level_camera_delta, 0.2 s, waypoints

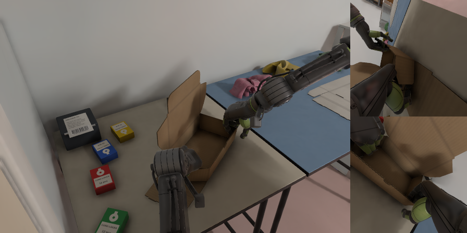R 181 568 682, 12 98 15, -85 2 53, 14, tips 15 26 124, 15 68 126, 7 43 73, -10 40 66, -21 39 60. L -3 614 550, -34 87 36, -75 -2 -66, 0, tips 10 -33 109, 20 -46 105, 6 -46 63, -10 -44 54, -22 -42 50. Base. Camera 616, -2 59 81, 100 3 0

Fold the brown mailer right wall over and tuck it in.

R500501503509501494501t500500500i499498500m499501501r500500500l500500500 L501518497498500496500t510478485i503511492m500501500r500500501l501501501 B500500500
